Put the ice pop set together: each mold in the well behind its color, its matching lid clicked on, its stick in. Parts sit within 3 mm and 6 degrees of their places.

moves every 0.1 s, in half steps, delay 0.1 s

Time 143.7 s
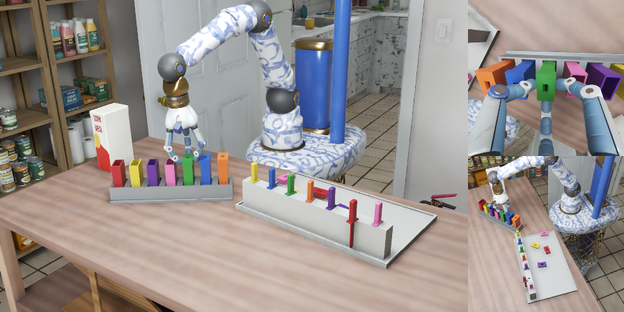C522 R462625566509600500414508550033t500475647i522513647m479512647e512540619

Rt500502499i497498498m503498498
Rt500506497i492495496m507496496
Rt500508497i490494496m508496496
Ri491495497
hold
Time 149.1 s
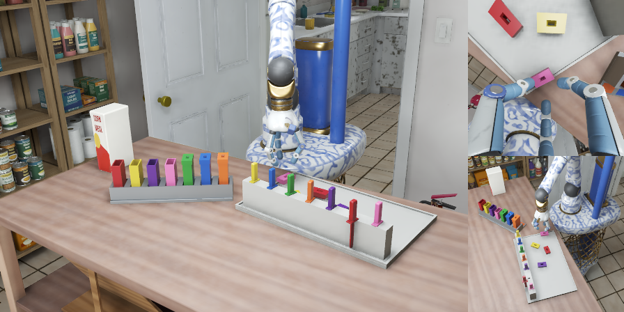C522 R529633575502600497405503532042t500470646i526514646m475514646e534528646

R502528501
hold
hold
hold
hold
R498516499498498499500
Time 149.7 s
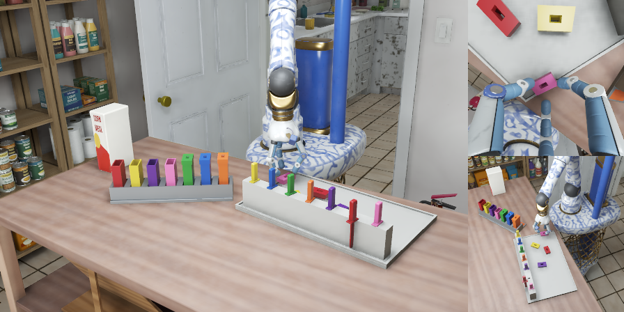C522 R530640575503600497405504532042t500470646i526514646m475514646e534529642

R499532502498496499500
R499536502
R500530500
R500518500
hold
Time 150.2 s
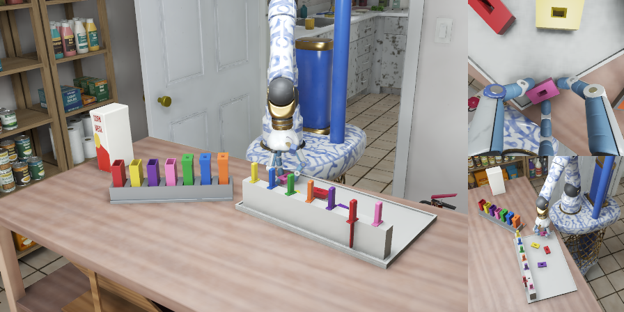C522 R530648575503600496405504530042t500470646i526514646m475514646e533530637

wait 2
Rt500502500i498499500m501499500
Rt500504500i496498500m503498500
hold
Rt500504500i496498500m503498500
Rt500504500i496498500m503498500
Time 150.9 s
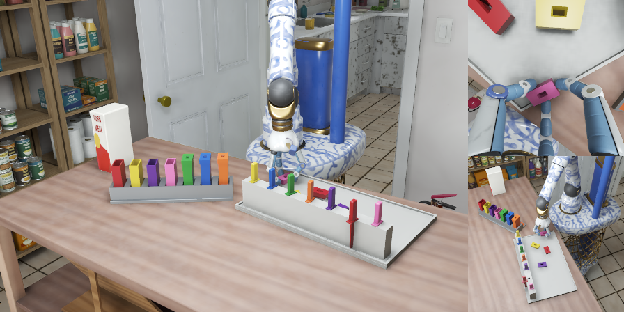C522 R530648575503600496405504530037t500474646i523513646m477513646e533530637

Rt500504500i496498500m501500500
Rt500501500i499499500
Rt500503499i495497498m506497498
Rt500507497i490494495m510494496
Rt500506497i492495496m509494496
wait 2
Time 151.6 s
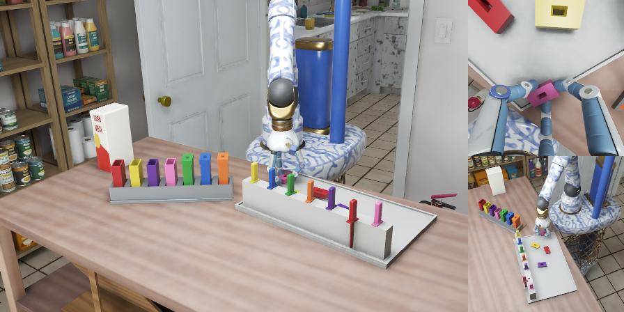C522 R530648575503600496405504530031t500477646i520512646m479513646e533530637

R500476500m509494496
R498448499i492495497
R491420499499498502500
R480404494500494500500t500506498i492495496
R460400492500488500500t500508498i490495496m510494496
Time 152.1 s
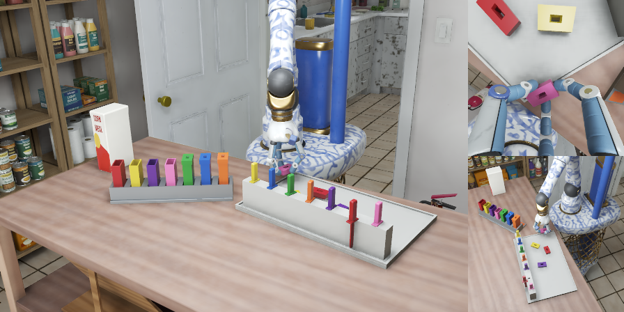C522 R529638575503600496405504530031t500477646i520511646m479512646e534529643

R441406489500484500500t500508497i490494495m511494495
R421424486502478501500
R405446483503472499500
R393468482502468501500
R389484482502468501500
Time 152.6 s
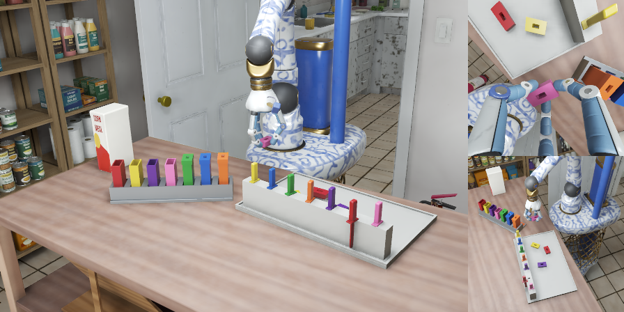C522 R513617572504600497401504513030t500477646i519511646m480512646e532528648

R386492482502468501500
R387498481502468501500
R387498481499466502500
R387498481499466502500
R387500481500468500500
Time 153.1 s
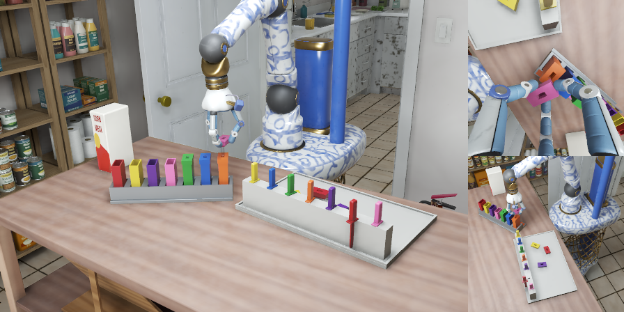C522 R484614567505600499401504484030t500477646i519511646m480512646e524531634

R387504481500468500500
R393510482499468502500
R404516484499470502500
R431524490499480502500i490495496m510493495
R461528494499490502500
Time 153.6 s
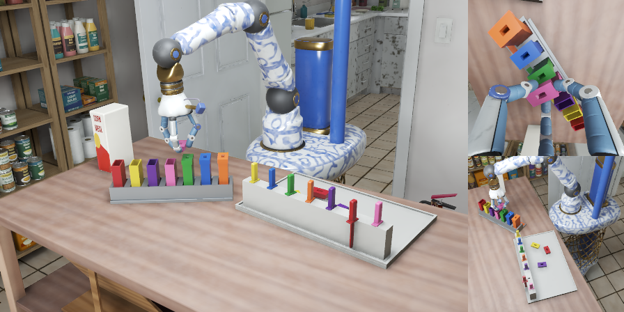C522 R455616563505600500410505457030t500477646i519511646m480512646e509541619

R487518499499496502500
hold
hold
R501500498
hold
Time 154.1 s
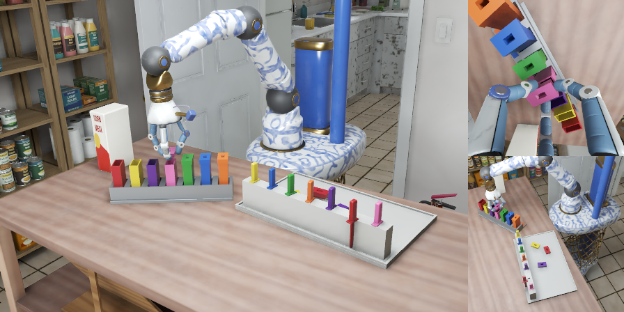C522 R450620562505600500412504452030t500477646i519511646m479511646e505544617

hold
hold
R499506497500498500500
R498514496
R498518496
R500518500
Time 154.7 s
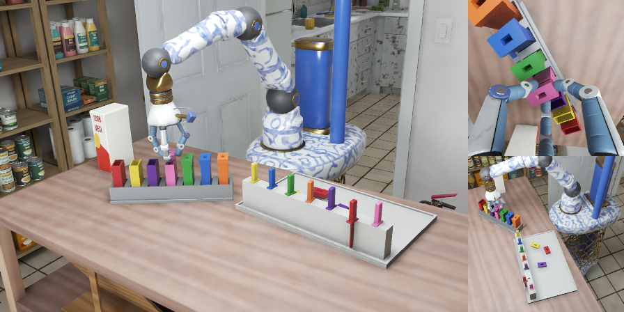C522 R450621561505600500413504452030t500477646i519511646m479511646e505544616

R502516501
R500512500
hold
hold
hold
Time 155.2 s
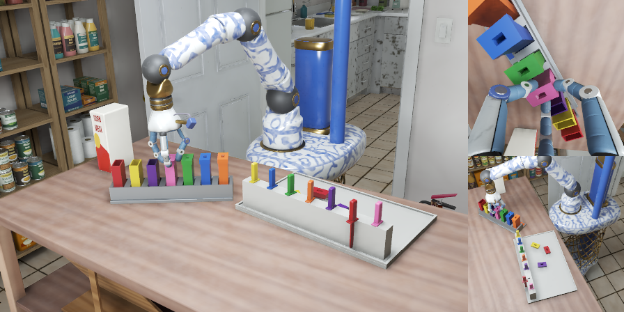C522 R450625561505600500413504452030t500477646i519511646m480511646e504545616

Rt500504498i495497498m505496498
Rt500499500i499500500m501500500
Ri501501500m499501500
Rt500499500i502501500m499501500
Rt500498500i502501500m498501500
Rt500497500i502501500m498501500
Ri502501500m498501500
Ri503502500
Ri502501500
hold
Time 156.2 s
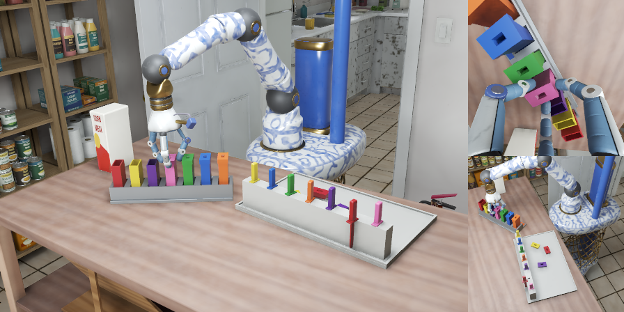C522 R450625561505600500413504452039t500472646i523514646m476514646e504545616

R500492500
R500476500t500499500i501501500m499501500
R500468500
R500474500m499501501
R501486510502500504500t500499501i501500501
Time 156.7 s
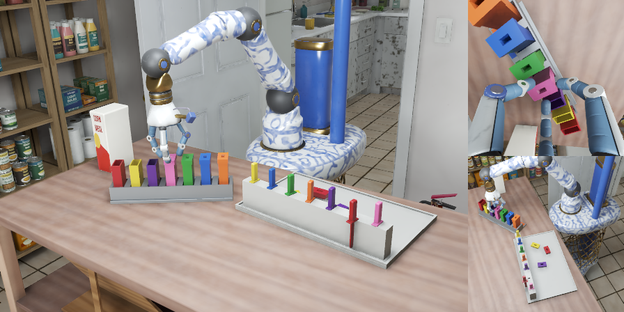C522 R450621561505600500413504452041t500472646i524514646m475514646e505544616

R501494529506500506500
R501498543507500507500
R502500546508500505500
R500504533507500504500
R499512516
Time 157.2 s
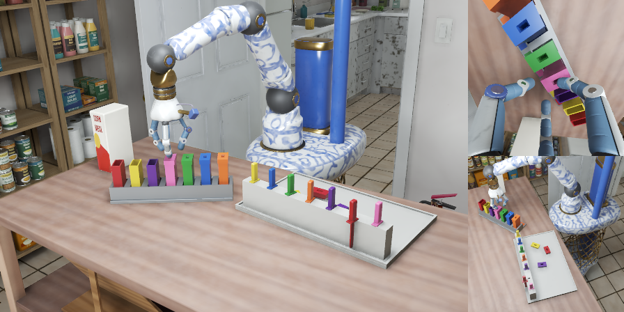C522 R450619570500600505412502452043t500471647i525515647m475515647e508541620

R500520504
R500524500
R500530500503500499500i502501501
R499536502i505502503
R501536503i509504506
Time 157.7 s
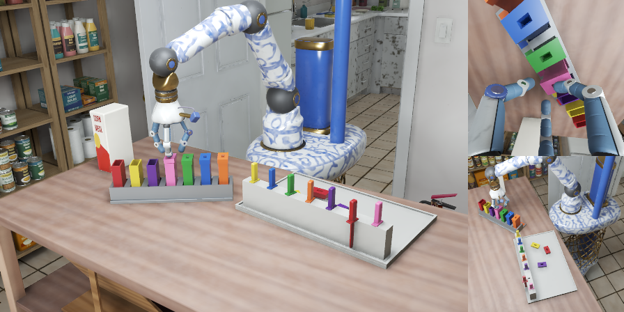C522 R450622570498600505413501451037t500471647i518512641m475515647e508540621

R500534504i513505509e500508486
Ri516506511
Ri519506512
R498516506i522507512
R498488506i525508513
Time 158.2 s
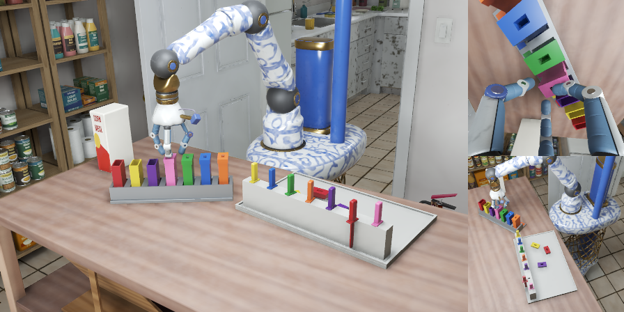C522 R450623570498600504413500451036t500471647i515512639m475515647e509540620

R498474503i526508511
R499476502i519506506
R500482488500500496500i511504502
R499494471494500491500i491497497
R497504460491500487500i485495495
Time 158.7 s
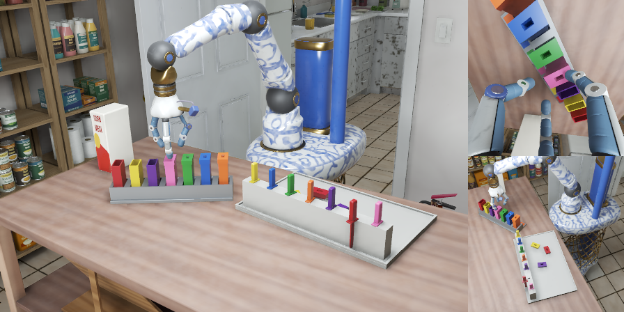C522 R450617569500600505412503452054t500470647i542520652m475515647e509540620

R496508457490500489500i486495495
R498506470494500491500i492498497
R500502486496500495500
R500500496
hold
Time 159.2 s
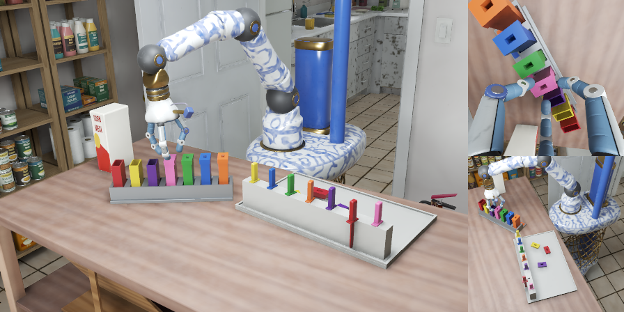C522 R450618561508600500413507451043t500470647i526515647m475515647e504545616

hold
hold
R499514502
R498528503498500499500
R498532503
R499528502
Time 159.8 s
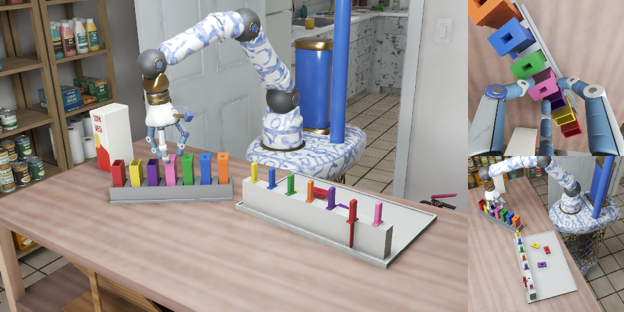C522 R450622562508600499413507451043t500470647i526515647m475515647e503545616

R500516500
hold
hold
Rt500504500i497498500m503498500
Rt500506500i495497500m505497500
Rt500506500
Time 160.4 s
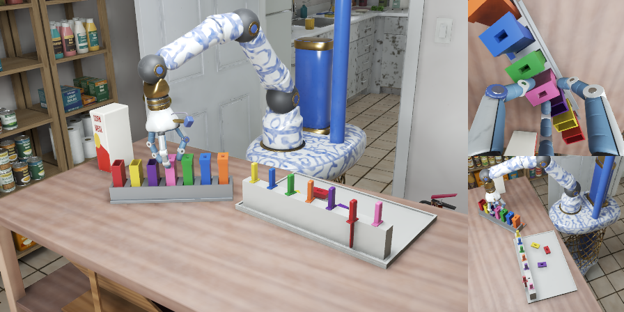C522 R449625562508600499413507451040t500472647i525515647m476514647e503545616

Rt500506500i495497500m505497500
Rt500501500i498498500m501499500
Rt500504498i495497498m505497498
Rt500507496i491495495m509494495
Rt500510496i488493494m512493494
Rt500510496
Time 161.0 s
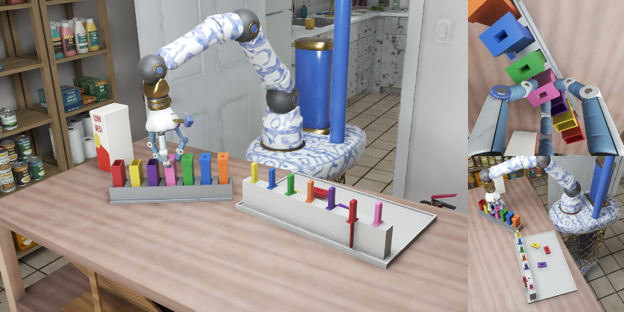C522 R449625562508600499413507451032t500476647i521512647m479512647e503545616

Rm512493495
hold
hold
R500492500t500510496i488493495m512492494
R500484500
R500482500
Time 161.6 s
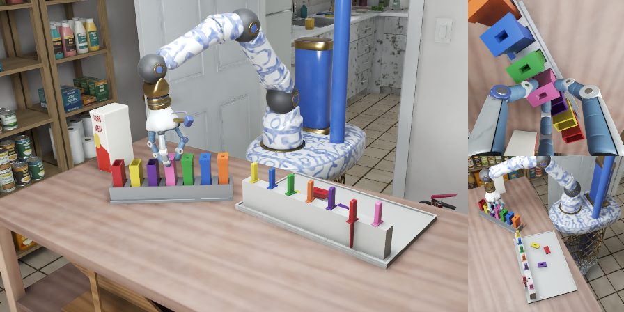C522 R449624562508600499413507451030t500477646i520512646m480512646e503545616

R500486500
R500492500
hold
hold
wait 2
R502508501502500501500
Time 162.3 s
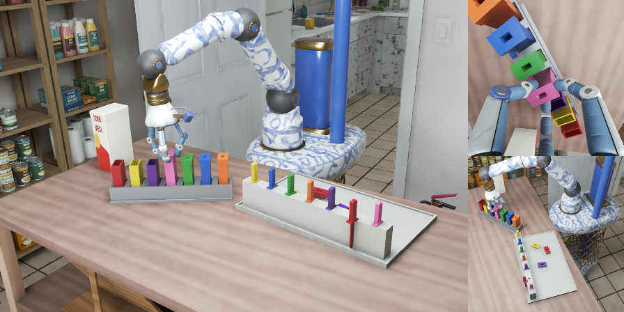C522 R449622562508600499413507451030t500477646i520512646m480512646e503545616

R502516501501500503500
R502518501502500504500
R502516501
hold
hold
